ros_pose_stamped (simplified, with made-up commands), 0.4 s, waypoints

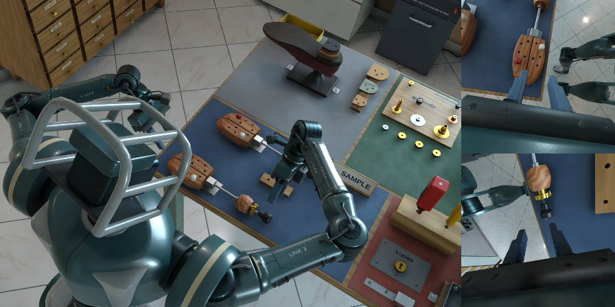R 430 -195 115, -46 1 -89, 89 -5 -46, 40. L 392 148 138, -2 -58 -82, -100 3 0, 36. Base. Camera -263 -386 1308, 51 25 -82, 54 -84 8
right_pose: {position: {x: 0.4304, y: -0.1949, z: 0.1149}, orientation: {x: -0.707, y: -0.667, z: 0.166, w: 0.168}}
right_gripper: {position: 0.0404}
left_pose: {position: {x: 0.3924, y: 0.1482, z: 0.1377}, orientation: {x: 0.664, y: -0.684, z: 0.210, w: 0.217}}
left_gripper: {position: 0.0360}
base: {forward: 0.0000, left: 0.0000, turn_left: 0.000}

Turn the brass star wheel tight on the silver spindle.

right_pose: {position: {x: 0.4305, y: -0.2040, z: 0.1251}, orientation: {x: -0.706, y: -0.667, z: 0.168, w: 0.168}}
left_pose: {position: {x: 0.3926, y: 0.1481, z: 0.1371}, orientation: {x: 0.664, y: -0.684, z: 0.210, w: 0.217}}
base: {forward: 0.0000, left: 0.0002, turn_left: 0.000}
